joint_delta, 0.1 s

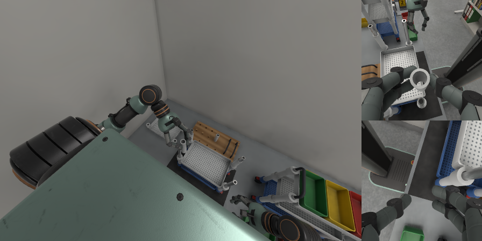R joints -34 14 135 36 -95 -7, 231 -169 216, -1 42 -91, 94 32 14, 30, tips 0 -24 145, 12 23 146, -12 23 147. L joints -5 40 138 91 -98 32, 291 146 408, -16 -69 -70, -96 26 -4, 14, tips 0 16 144, 12 -14 145, -12 -18 146. Torso joints 879. Base. Head 33 55. Camera 112 40 878, 48 31 -82, 55 -84 0

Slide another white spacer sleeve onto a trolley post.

R500499500499499500501t500500500i500501500m500500499 L494538502484510495486t500483492i500511496m500516494 B500500500
